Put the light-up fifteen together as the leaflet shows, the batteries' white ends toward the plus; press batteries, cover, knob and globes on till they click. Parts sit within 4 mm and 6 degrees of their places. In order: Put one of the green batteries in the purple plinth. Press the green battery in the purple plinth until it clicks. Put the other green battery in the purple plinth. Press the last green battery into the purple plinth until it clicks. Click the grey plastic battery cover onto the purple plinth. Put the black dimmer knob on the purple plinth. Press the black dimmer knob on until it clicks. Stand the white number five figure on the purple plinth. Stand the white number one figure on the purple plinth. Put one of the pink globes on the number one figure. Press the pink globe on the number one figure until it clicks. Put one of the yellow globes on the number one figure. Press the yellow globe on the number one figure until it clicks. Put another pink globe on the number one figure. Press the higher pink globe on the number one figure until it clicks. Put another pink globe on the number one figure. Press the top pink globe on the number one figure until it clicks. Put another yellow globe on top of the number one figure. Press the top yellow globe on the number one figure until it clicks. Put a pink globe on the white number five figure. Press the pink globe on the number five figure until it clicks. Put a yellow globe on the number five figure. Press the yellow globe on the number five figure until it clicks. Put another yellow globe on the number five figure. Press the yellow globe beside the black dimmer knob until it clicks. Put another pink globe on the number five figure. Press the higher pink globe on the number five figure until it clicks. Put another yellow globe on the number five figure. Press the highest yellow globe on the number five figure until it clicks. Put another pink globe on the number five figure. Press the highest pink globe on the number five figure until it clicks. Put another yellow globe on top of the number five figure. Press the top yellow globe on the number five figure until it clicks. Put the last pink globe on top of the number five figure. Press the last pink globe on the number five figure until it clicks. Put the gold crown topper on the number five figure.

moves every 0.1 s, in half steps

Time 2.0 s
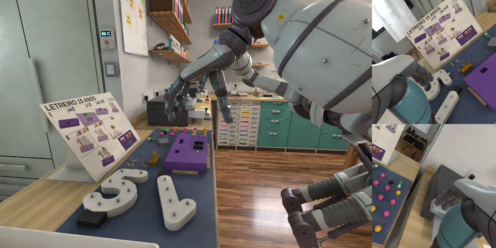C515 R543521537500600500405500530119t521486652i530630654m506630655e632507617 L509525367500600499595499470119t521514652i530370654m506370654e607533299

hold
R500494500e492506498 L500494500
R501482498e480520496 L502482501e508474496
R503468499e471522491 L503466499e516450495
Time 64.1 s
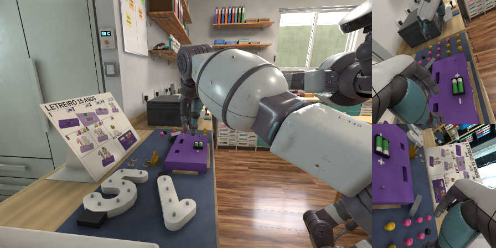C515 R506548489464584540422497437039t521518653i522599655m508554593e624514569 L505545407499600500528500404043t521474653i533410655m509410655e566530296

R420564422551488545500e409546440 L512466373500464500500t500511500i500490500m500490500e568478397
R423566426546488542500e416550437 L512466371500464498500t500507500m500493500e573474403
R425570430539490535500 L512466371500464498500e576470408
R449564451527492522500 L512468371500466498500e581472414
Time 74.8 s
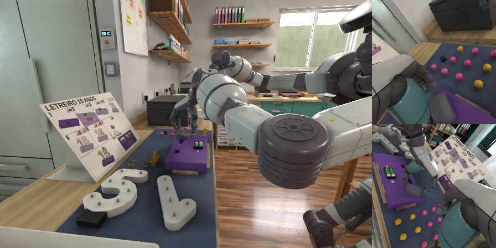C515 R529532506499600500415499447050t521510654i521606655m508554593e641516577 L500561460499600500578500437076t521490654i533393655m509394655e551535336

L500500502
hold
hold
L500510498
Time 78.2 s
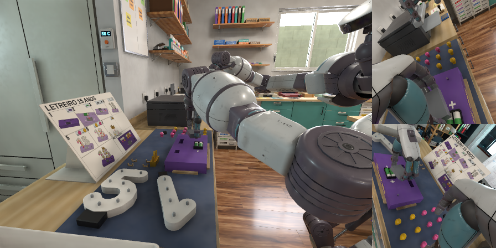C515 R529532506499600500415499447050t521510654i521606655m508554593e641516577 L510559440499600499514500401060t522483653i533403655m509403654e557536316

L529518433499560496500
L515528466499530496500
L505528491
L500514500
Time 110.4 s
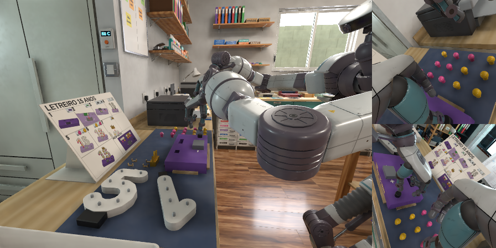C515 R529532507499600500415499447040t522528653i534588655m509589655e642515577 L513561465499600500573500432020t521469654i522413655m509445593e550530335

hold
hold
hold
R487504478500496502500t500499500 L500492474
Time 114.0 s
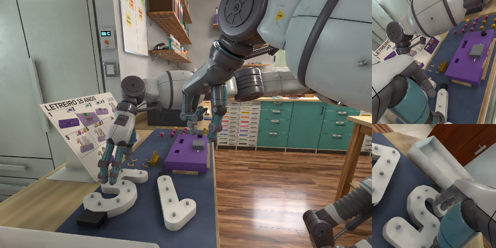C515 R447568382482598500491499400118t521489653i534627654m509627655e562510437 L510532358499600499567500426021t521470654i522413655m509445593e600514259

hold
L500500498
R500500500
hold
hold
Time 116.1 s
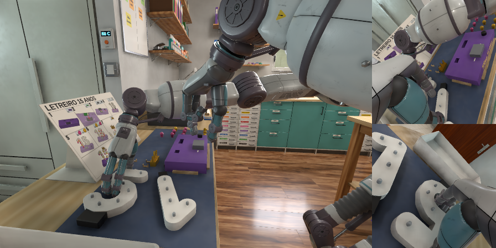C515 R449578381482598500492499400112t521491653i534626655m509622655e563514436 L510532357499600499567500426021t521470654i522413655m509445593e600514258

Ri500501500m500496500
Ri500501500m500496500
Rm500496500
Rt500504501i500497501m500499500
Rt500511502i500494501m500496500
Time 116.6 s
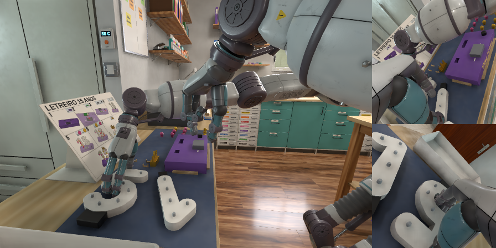C515 R449578381482598500492499400111t521491653i533626655m509619655e563514436 L510532357499600499567500426021t521470654i522413655m509445593e600514258

Rt500517503i500491502m500493500
R500498502t500516503m500492500
R502486500t500516503i500493502m500491500e495504509
R500472500t500515502e494498513
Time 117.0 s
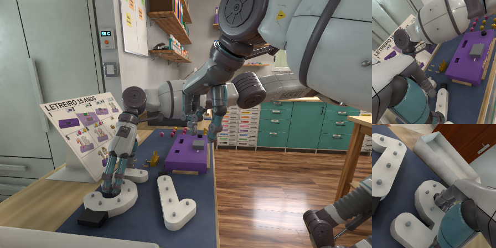C515 R449577381482598500492499400106t522495654i533622656m510619655e563515437 L510532357499600499567500426021t521470654i522413655m509445593e600514258

R500452502500498502500m499490500e491502540
R505440505502498502500e490500556
R512420510507494505500e488486570
R521400519511488509500e488462589
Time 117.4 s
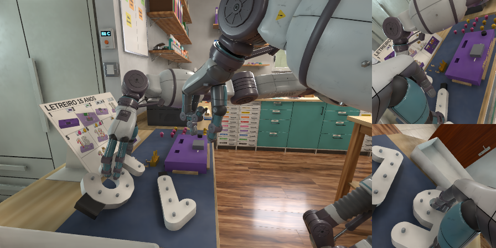C515 R449562383479598504495503400097t522500655i533618657m509616655e561514447 L510532357499600499567500426021t521470654i522413655m509445593e600514258

R528388528516484512500t499512502i500497500e489434594
R531386534518482514500t500508500i500496499e494406584
R531384534518482514500t500506499m500498499e499406565
R527402531518484512500t500487497i501508498m500497500e504434544
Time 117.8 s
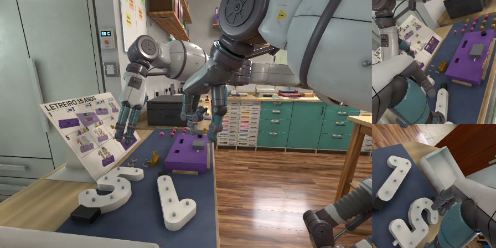C515 R455537390466593514507517402078t522513655i533613656m509608654e560497466 L510532357499600499567500426021t521470654i522413655m509445593e600514258

R514446516t500488497i501506498m500495500
R503486506t500492498i500501498m500495500
Rt500501499i500498499m500495500
Rt500505500i500495500m500495500
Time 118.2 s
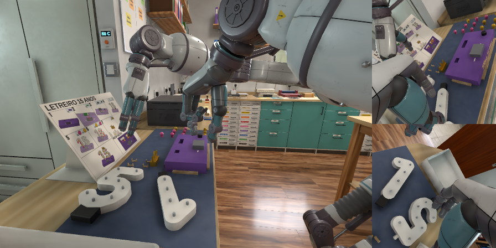C515 R456533392465592516509520402087t522503653i533617654m509602654e560493468 L510532357499600499567500426021t521470654i522413655m509445593e600514258

Rt500506500i500494500m500495500
Rt500506500m500495500
Rt500505500i500494500m500495500
Rt499505500i500494500m501495500
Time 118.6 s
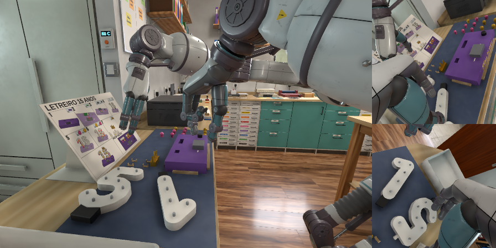C515 R456533392465592516509520402074t522509653i533610654m509596654e560493468 L510532357499600499567500426021t521470654i522413655m509445593e600514258

Rt499505500i500494500m501495500
Rt500505500i500494500m500495500
Rt500505500i500494500m500495500
Rt500505500i500494500m500495500
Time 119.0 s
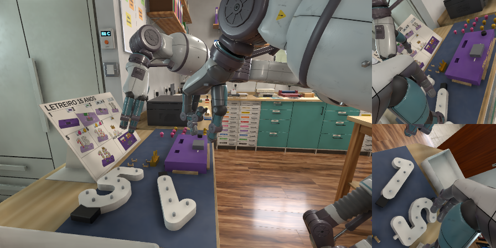C515 R456533392465592516509520402061t521515653i533602654m509590654e560493468 L510532357499600499567500426021t521470654i522413655m509445593e600514258

Rt500505500i500495500m500495500
Rt500504500i500495500m500495500
Rt500504500i500495500m500495500
Rt500504500i500495500m500495500
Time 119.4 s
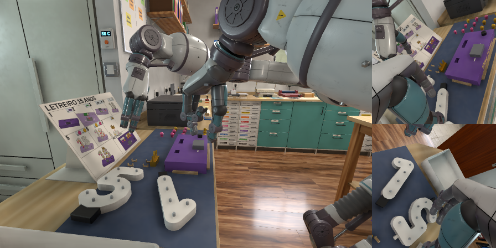C515 R456533392465592516509520402050t521520653i533596654m509584654e560493468 L510532357499600499567500426021t521470654i522413655m509445593e600514258

Rt500505500i500495500m500495500
Rt500505500i500496500m500495500
Rt500505500i500496500m500495500
Rt500505500i500496500m500495500
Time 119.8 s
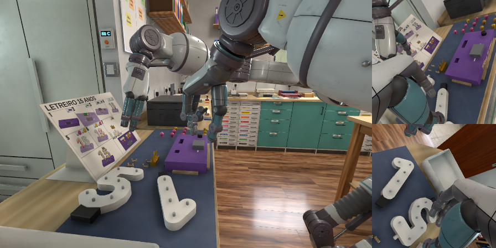C515 R456533392465592516509520402039t522525653i533591654m509578654e560493468 L510532357499600499567500426021t521470654i522413655m509445593e600514258

Rt500505500i500496500m500495500
Rt500505500i500496500m500495500
Rt500505500i500496500m500495500
Rt500505500i500496500m500495500
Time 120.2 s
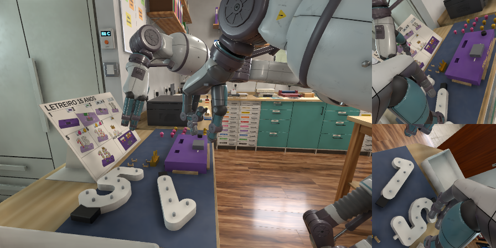C515 R456533392465592516509520402027t522531653i533586654m509572655e560493468 L510532357499600499567500426021t521470654i522413655m509445593e600514258

Rt500505500i500496500m500495500
Rt500505500i500496500m500495500
Rt500505500i500496500m500495500
Rt500505500i500496500
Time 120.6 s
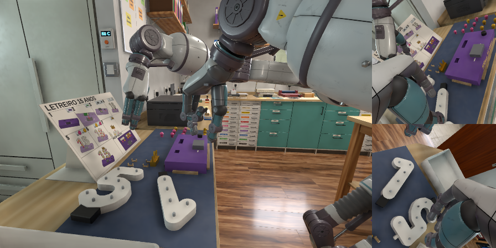C515 R456533392465592516509520402016t522537653i533581654m509566655e560493468 L510532357499600499567500426021t521470654i522413655m509445593e600514258

Rt499505500i500496500
Rt499505500i500496500
Rt500505500i500496500
Rt500505500i500496500
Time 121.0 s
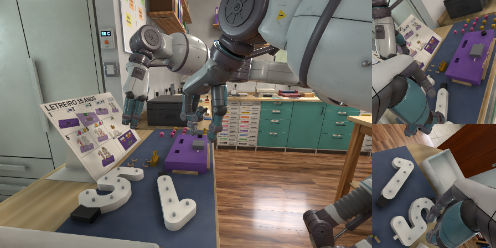C515 R456533392465592516509520402007t521543653i533576654m509565655e560493468 L510532357499600499567500426021t521470654i522413655m509445593e600514258

Rt500505500i500496500
Rt500505500i500496500
R500502500t500501500m500506500
R500510500497504496500t500495500i500501500m500510500
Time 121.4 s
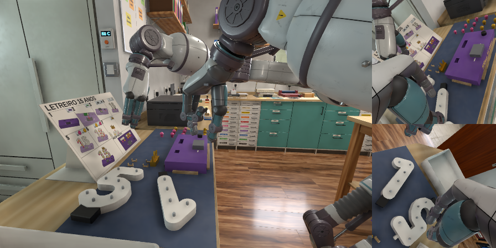C515 R456533392465593516508520402002t522547653i533572654m509567654e560493468 L510532357499600499567500426021t521470654i522413655m509445593e600514258

R500522500495508493500t500493500i500504500m500511500
R500534500492512489500t500494500
R502540498490514487500
R502550498488518484500
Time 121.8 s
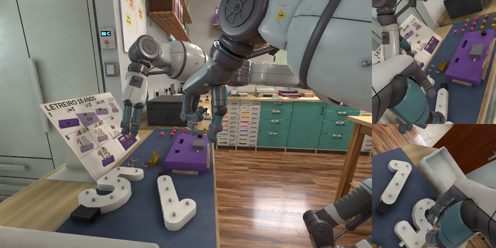C515 R457541391475596513501513401015t521540653i533576654m509576655e560498468 L510532357499600499567500426021t521470654i522413655m509445593e600514258

R500558500485522480500
R502564500483522478500
R502564500485520480500e500538502
R502564500488518484500
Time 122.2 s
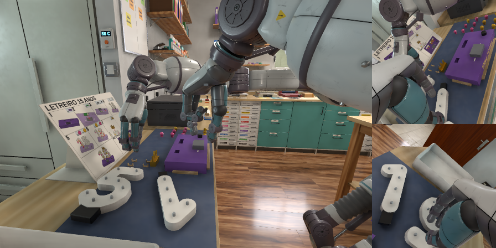C515 R458554391492600504486503401016t521540653i533576654m509576655e560506467 L510532357499600499567500426021t521470654i522413655m509445593e600514258

R502560500488516486500
R502554500490512489500
R500540500495508493500
R500530500
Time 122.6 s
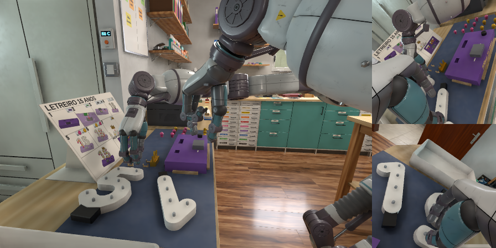C515 R458565391499600499478499402016t521540653i533576654m509576655e560514468 L510532357499600499567500426021t521470654i522413655m509445593e600514258

R502524500
R502516500
R500506500
hold
hold
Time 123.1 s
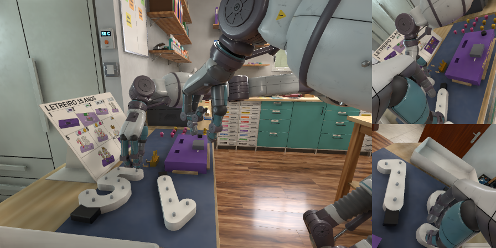C515 R458568391499600499478499402016t521540653i533576654m509576655e560516468 L510532357499600499567500426021t521470654i522413655m509445593e600514258

hold
hold
hold
R500498500
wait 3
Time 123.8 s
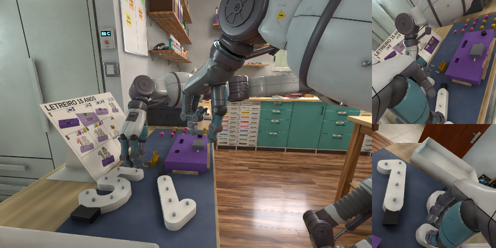C515 R458567391499600499478499402016t521540653i533576654m509576655e560516468 L510532357499600499567500426021t521470654i522413655m509445593e600514258

R496510499498502500500e500498500
R496522499e500500498
R496528501e499504496
R498524500e500504498
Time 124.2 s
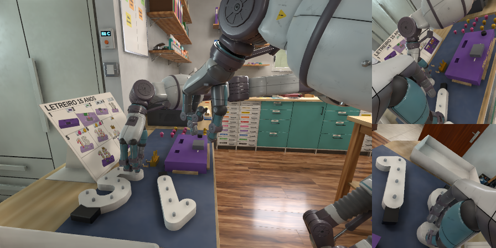C515 R458572390499600498477498403016t521540653i533576654m509576655e560516467 L510532357499600499567500426021t521470654i522413655m509445593e600514258

R500514500
hold
hold
hold
Rt500503500i500499500m500498500
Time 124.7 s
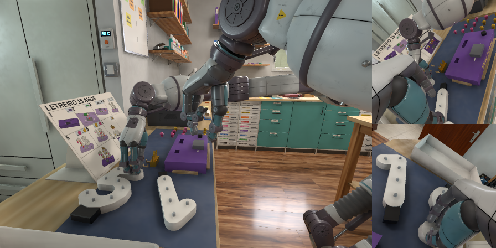C515 R458573390499600498477498403016t521540653i533576654m509576655e560516467 L510532357499600499567500426021t521470654i522413655m509445593e600514258

Rt500506500i500495500m500495500
Rm500495500
Rt500506500i500495500m500495500
Rt500506500i500495500m500495500
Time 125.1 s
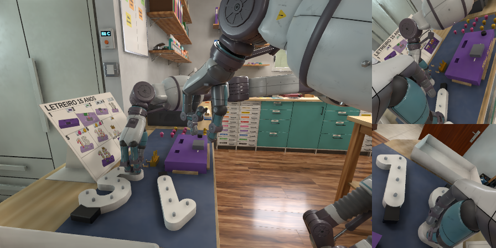C515 R458573390499600498477498403004t522546654i533571655m509571655e560516467 L510532357499600499567500426021t521470654i522413655m509445593e600514258

Rt500505500i500495500m500495500
Rt500505500i500495500m500494500
R510502501t500503499i500499500m500499500
R522502501t500506498i500499499m500499499
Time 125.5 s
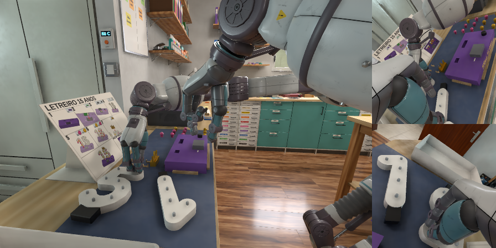C515 R459573390499600499477498403000t521550654i533566655m509566655e560516469 L510532357499600499567500426021t521470654i522413655m509445593e600514258

R527502504i500499499
R529502504t500506498i499497499m500497498
R529500504
R527502502t501506498i499497499m499496499
